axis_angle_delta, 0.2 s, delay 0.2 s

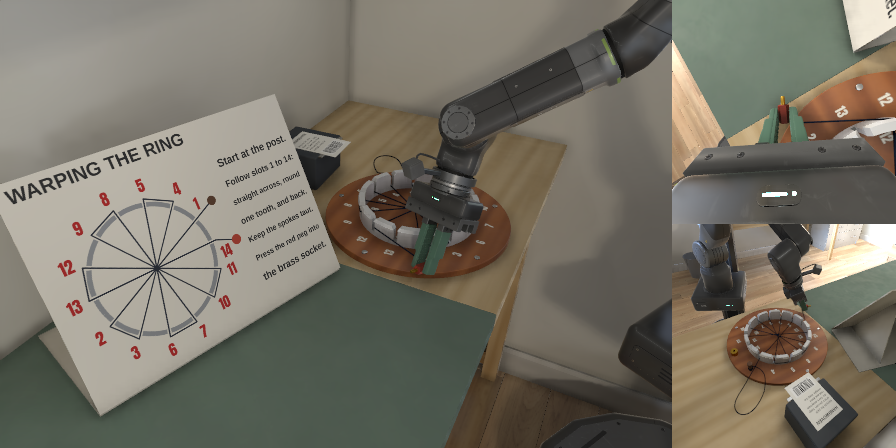R 383 398 39, -14 42 -90, 99 5 -13, 15. Camera -130 921 598, 68 -47 -56, -56 -83 1

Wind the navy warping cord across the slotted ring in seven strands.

position: 1.3 -0.7 1.9; rotation: -0.01 -0.32 -0.95 8.5; gripper: 0.0
